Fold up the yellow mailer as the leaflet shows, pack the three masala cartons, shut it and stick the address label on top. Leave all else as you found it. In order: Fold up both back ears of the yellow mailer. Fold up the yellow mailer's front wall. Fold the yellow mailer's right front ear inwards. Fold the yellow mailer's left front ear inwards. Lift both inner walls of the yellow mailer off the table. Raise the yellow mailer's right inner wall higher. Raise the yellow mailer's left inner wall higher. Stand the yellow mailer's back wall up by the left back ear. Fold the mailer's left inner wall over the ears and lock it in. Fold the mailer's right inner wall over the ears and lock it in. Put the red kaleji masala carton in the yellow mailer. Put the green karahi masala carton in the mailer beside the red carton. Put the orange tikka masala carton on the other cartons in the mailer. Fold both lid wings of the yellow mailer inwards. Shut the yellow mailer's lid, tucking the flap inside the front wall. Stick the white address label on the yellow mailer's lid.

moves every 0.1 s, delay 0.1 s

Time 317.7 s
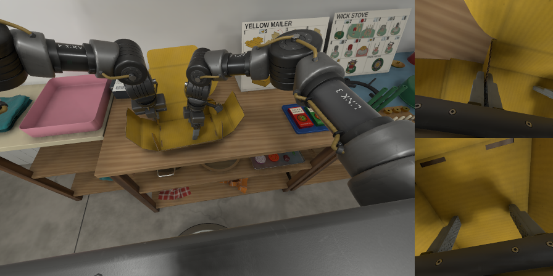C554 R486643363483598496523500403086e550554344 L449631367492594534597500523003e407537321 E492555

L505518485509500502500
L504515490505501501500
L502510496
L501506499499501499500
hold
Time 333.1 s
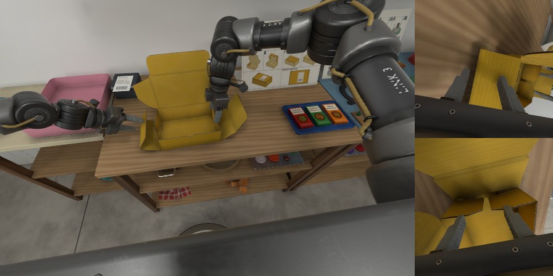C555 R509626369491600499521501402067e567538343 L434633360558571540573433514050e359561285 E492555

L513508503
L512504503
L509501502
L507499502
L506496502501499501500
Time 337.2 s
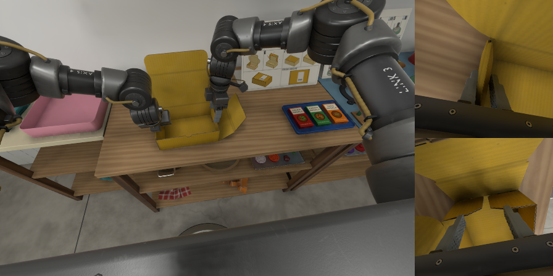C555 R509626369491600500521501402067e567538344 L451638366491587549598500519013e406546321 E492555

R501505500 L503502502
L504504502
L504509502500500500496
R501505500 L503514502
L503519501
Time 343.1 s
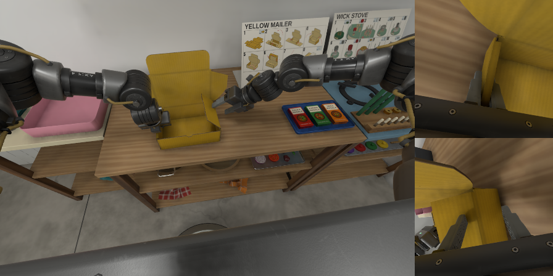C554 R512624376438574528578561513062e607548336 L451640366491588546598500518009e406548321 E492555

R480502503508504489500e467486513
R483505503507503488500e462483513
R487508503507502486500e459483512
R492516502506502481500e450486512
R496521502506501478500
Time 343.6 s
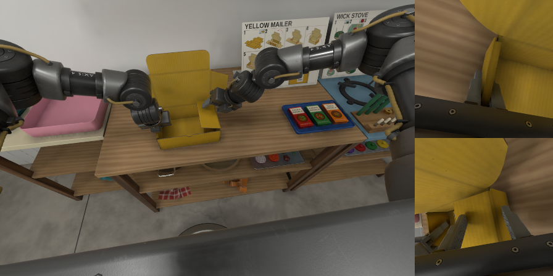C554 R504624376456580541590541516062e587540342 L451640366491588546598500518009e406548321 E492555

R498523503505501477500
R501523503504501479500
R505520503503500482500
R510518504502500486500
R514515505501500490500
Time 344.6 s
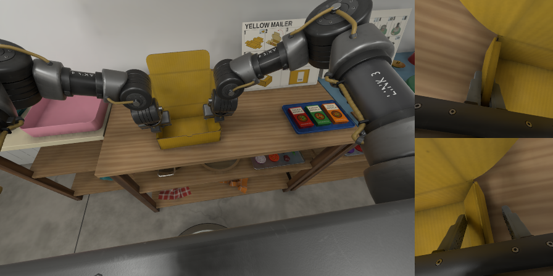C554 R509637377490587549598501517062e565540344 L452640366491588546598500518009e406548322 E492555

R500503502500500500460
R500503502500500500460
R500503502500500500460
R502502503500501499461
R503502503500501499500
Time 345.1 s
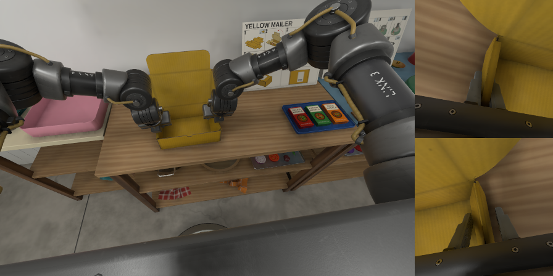C554 R508637377490587549598502518026e565540344 L452640366492588546598500518009e407548321 E492555

R504502504
hold
R500507503
R500512503500500500497
R499517503
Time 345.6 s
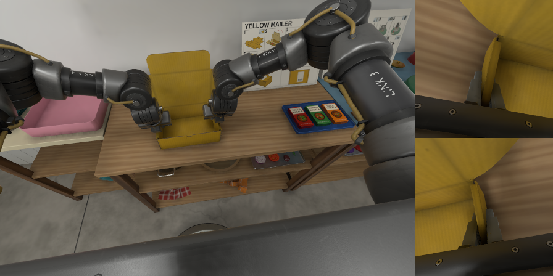C554 R509638377491587549599501517010e565541345 L452640366492588546598500518009e406548322 E492555

R499521503e494510501
Re495509501
R498518503
hold
hold
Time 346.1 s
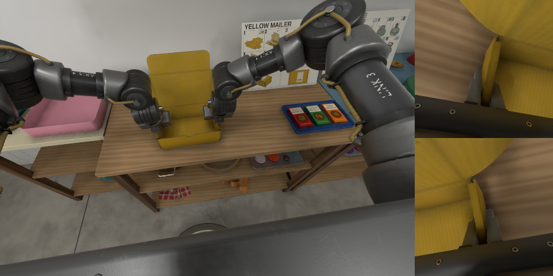C554 R509639378492587548599500517010e564541345 L452640367491588546598500518009e406548322 E492555

R498508504 L499506504504501501500
R498501505 L499499506
R498497509 L498495512504502501500
R499495514502500501500 L499493518
R500496519502501501500 L501494523503502500500
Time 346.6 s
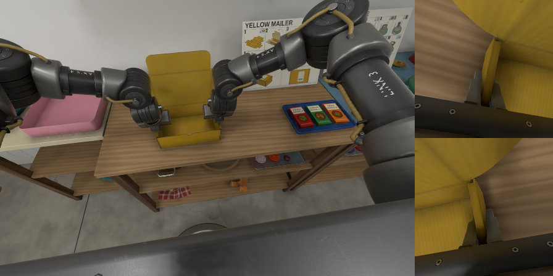C555 R509638378492587548599500517010e564540343 L451638367492588547599500517009e406547320 E492555

R501498522501502500500 L502497527502502500500
R501503521 L502502525
R500506516500501500500 L501505520501501500500
R499507508 L500506511
R499508503 L500506504502500500500
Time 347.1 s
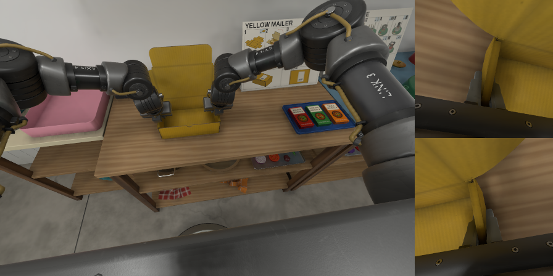C555 R510638388493587549599500514009e564542344 L452639379493588548599500513009e408549321 E492555

hold
hold
hold
hold
hold
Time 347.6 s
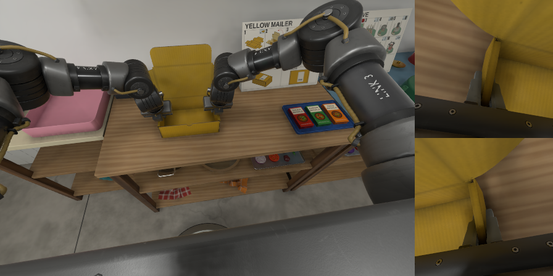C555 R510639388493588548599500514009e564542344 L452639380494588547599500514009e408549322 E492555

R499506500502500501526 L500504501503500500526
hold
hold
R499505500
hold
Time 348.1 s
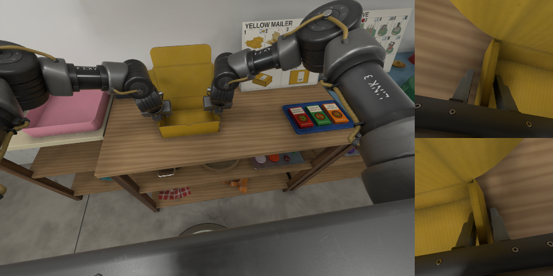C555 R510639388493588547599501514035e564543344 L452639380494588548599499513035e408549321 E492555

hold
R501501498 L500501498502500501500
R501494495 L500494494e501492501
R502483490 L501483489
R504470485501499500500 L500470484501500500500
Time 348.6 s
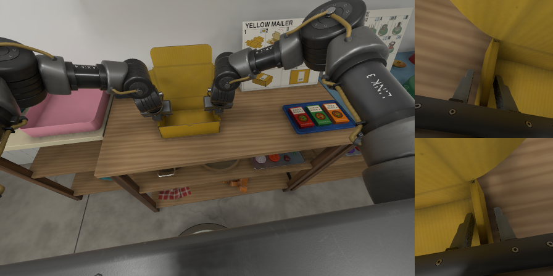C555 R510636386492587548599501514035e565540343 L452636377493587549599500513035e408545320 E492555

R508462480498500499500e509468495 L498462479498500500500
R512459479494500499500e514462492 L494459476494500500500
R513464482493500499500e515468492 L492465479492500499500
R511474487494500499500 L493474484493499499500
R506485492496500499500 L496485491
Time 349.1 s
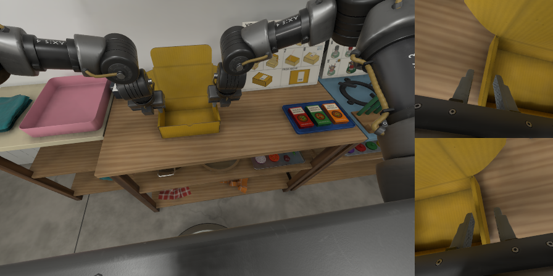C555 R515619378493591542599501514035e572525340 L450619368495591542599500514035e402532317 E492555

R503494497 L498494496498500500500
R501499499
hold
L500500500
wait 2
R500499499
R500499498 L500499499
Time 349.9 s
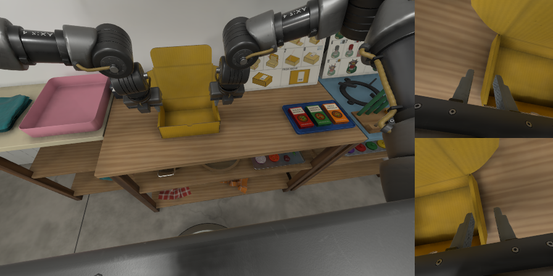C555 R516617376494591540599501514035e573524340 L449617366495591540599500514035e402531316 E492555

R500499498
hold
hold
hold
R509496498499500500538 L495495499500500499500
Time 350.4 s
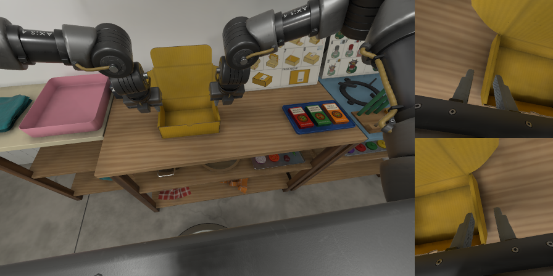C555 R516617376494591540599501514035e573523340 L449617366495591540599500514035e401531316 E492555

R520491495498500499500 L489489498500500498500
R536485493496501499500 L483482498499500497500
R550483492495501499500 L480479497499500496500
R562488495495500499500e557491482 L478477497499501496500
R567495499496499499500e560497479 L479478497499501496500
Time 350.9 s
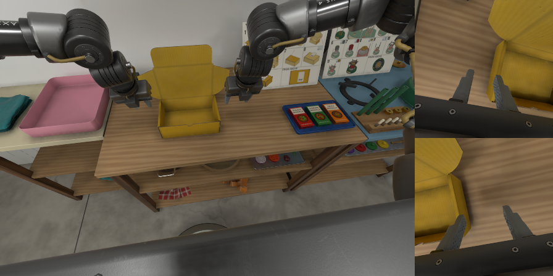C555 R536611373495594535599500513073e592519334 L441608365500592539599495513035e391527310 E492555

R569501504e560504477 L482481498499500497500
R569504506498499500500e560511475 L485485499499500498500
R569506507e558521474 L492491500
R569506507498499500500 L497497500500500499500
R569506507498499499500
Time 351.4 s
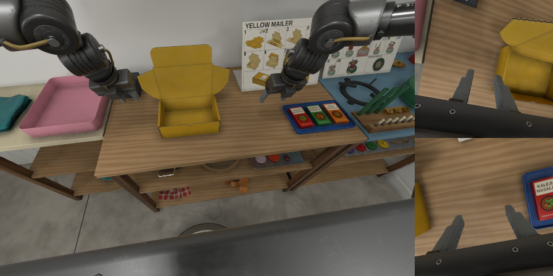C555 R574612376494595530599501516073e621525321 L434602364503592538599491513035e384524304 E492555

R568505507499499499500
R567506506499499499500e535521473
R565510506499499499500e529521476
R549524504e518521486
R530537503e508520496
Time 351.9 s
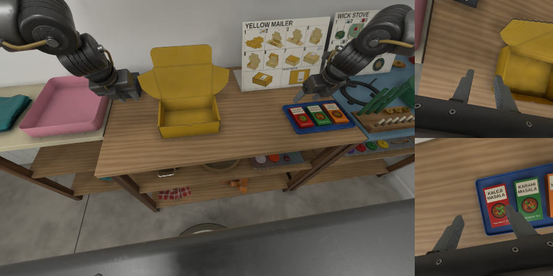C555 R603618379495596529598500517073e637535310 L434602364503592538599491513035e383524304 E492555

R512538502500500500500
R502528501
R499514500
R499505499
R500500499
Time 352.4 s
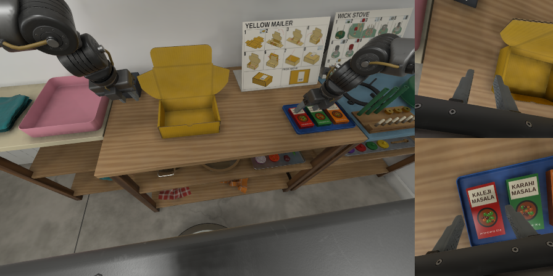C555 R606630379495596528598500518073e638541310 L434602364503592538599491513035e384524304 E492555

hold
hold
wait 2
R499499501
hold
hold
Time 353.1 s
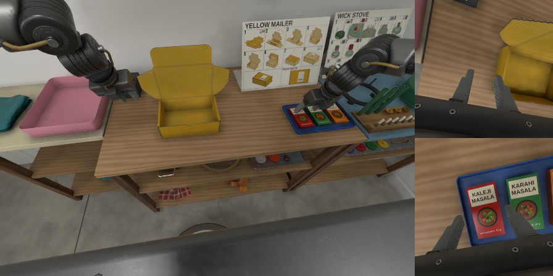C555 R606630380495596529598500517073e638541310 L434602364503592538599491513035e384524304 E492555

hold
R501506500
R502513500500499499500
R502520500
R501522500
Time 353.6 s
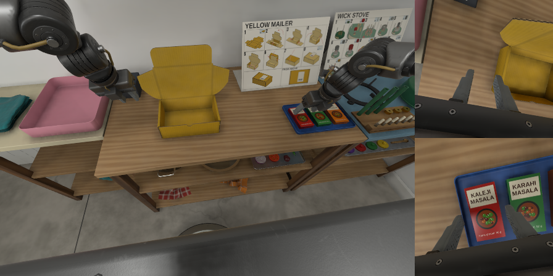C555 R606635380495596528598499518073e637543311 L434602364503592538599491513035e384524304 E492555

R500521500
R500516500
R500509499
hold
hold
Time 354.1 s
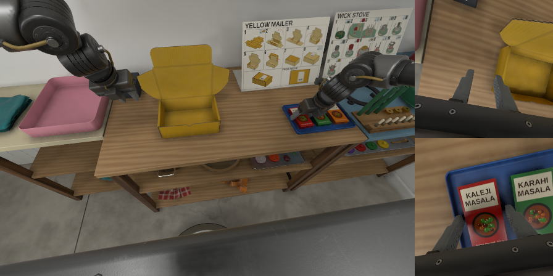C555 R606642380495596528598499518073e636546312 L434602364503592538599491513035e384524304 E492555

hold
R500500500500500500483
hold
hold
hold
hold
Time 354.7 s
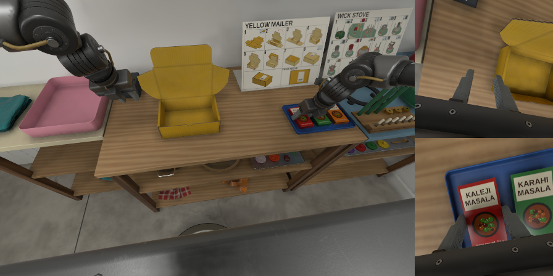C555 R606642380495596528598499518061e636546312 L434602364503592538599491513035e384524304 E492555

hold
R500498500500500500494
R500490500
R500478500
R499462500
R496450500
R483450499500500500500
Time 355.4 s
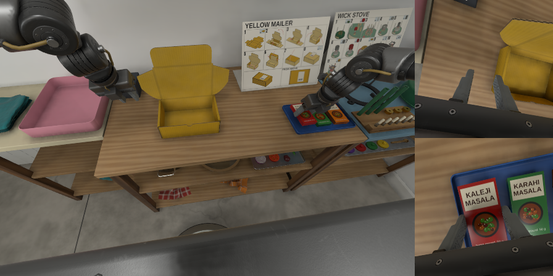C555 R606631380495596529598499518061e638541310 L434602364503592538599491513035e384524304 E492555

R466459499
R448475499
R436490499500501500500e468485529
R430499498
R430500498
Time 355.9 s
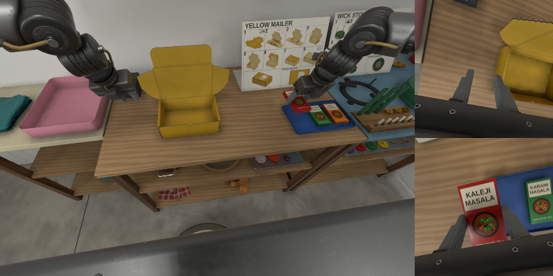C555 R584617379496596529598499517061e626533320 L434602364503592538599491513035e384524304 E492555

R430500497
R431500497499501500500
R430500498e444493529
R430500498e442494525
R431500498e441495521
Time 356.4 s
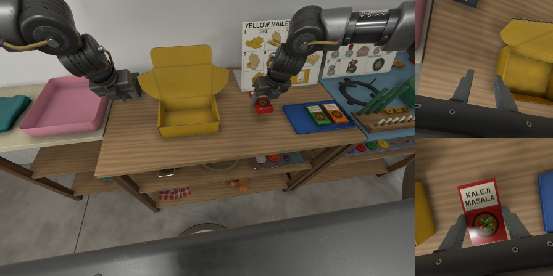C555 R545617378496596528599499516061e599530335 L435602364503592538599491513035e384524304 E492555

R430500498501501501500
R430500498
R430500497500501500500
R430500497
R430499497
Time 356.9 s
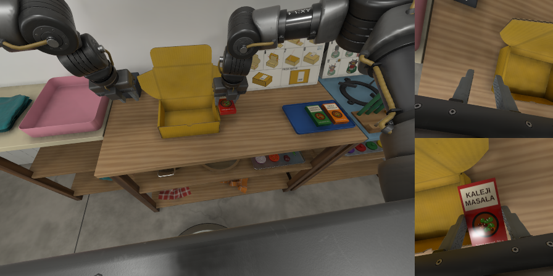C555 R512617377496596528599499515061e566530342 L434602364503592538599491513035e384524304 E492555

R430500498501501500500e430504495
R432501498e431505490
R436506498e435509486
R444513498
R465527499500500501500
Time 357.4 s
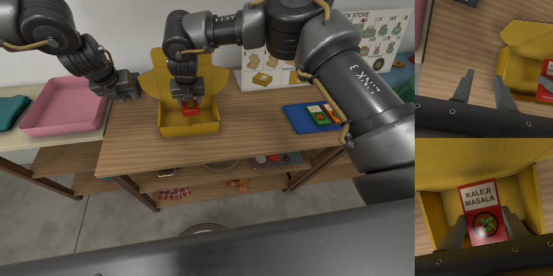C555 R478619376497596529599499514061e532535336 L435602364503592538599491513035e384524304 E492555

R487539500
R501545501
R502542501
R501532500
R500522499
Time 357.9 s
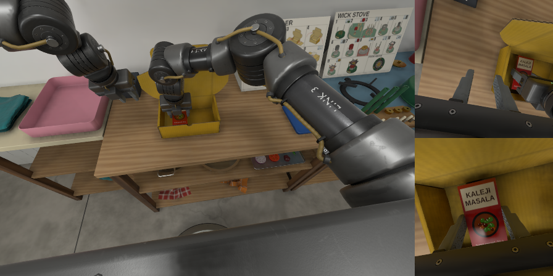C555 R472638375496596528599500514061e527549336 L434602364503592538599491513035e383524304 E492555

R501510500
R501503500
hold
hold
hold
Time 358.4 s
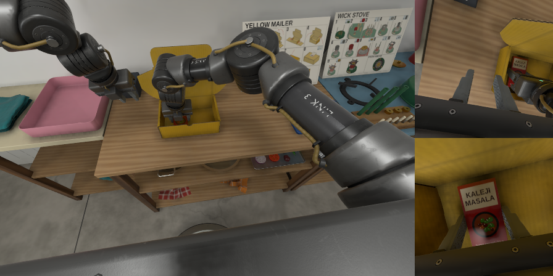C555 R472642375496596529599500514061e527551336 L435602364503592538599491513035e384524304 E492555

R501501500500500500513
hold
hold
hold
R500494500
R500485500
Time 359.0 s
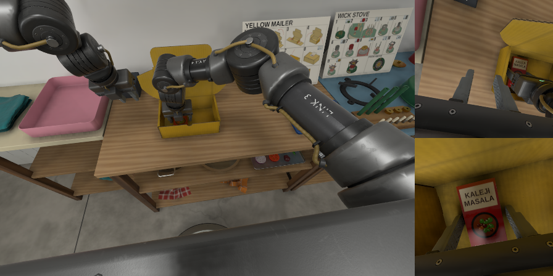C555 R472641375496596528599500514074e527551336 L435602364503592538599491513035e384524304 E492555

R500471500
R500457500
R509451501
R525455501
R545469502e547471511
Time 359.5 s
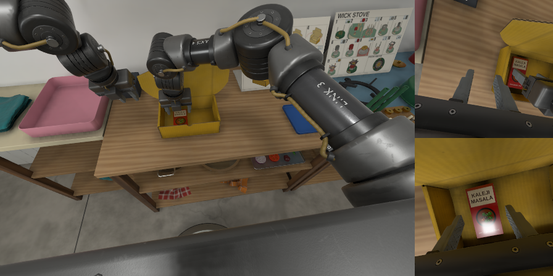C555 R475624376496596529599500514074e534537337 L435602364503592538599491513035e384524304 E492555

R560484503e559479512
R569495504
R571499503
R569499503
R570499502
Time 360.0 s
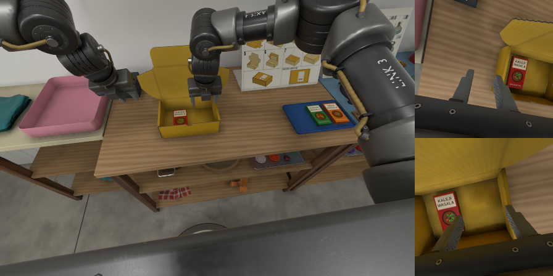C555 R505617377496596529599500514074e566530342 L434602364503592538599491513035e384524304 E492555

R569499502
R571499503e565496488
R570499503
R570499503
R569499503
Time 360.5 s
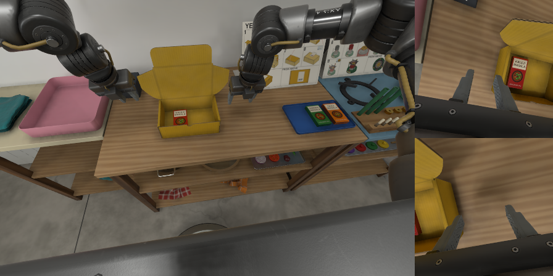C555 R541617379496596529599500514074e599530335 L434602364503592538599491513035e384524304 E492555

R570498503
R569498503e551502471
R569498503e547502469
R568498503e542503469
R569499503
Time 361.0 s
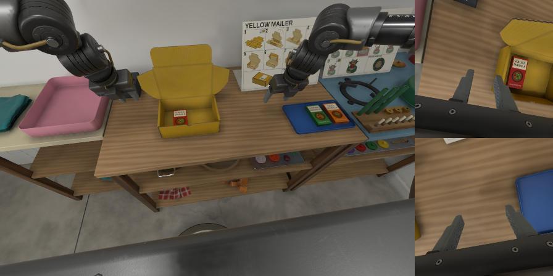C555 R580616381496596529599500514074e625532321 L434602364503592538599491513035e384524304 E492555

R569499503
R569499503
R569499503500499500500
R568499503
R558510502e514507484
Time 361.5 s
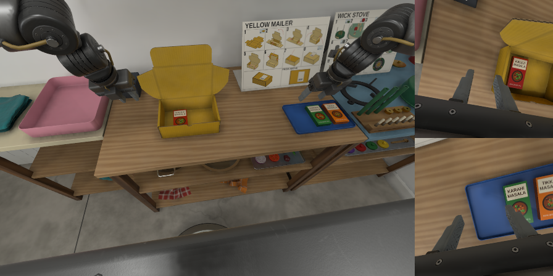C555 R612616382495596528599500515074e639536307 L434602364503592538599491513035e384524304 E492555

R541527502
R522537501
R508534501
R501522500
hold
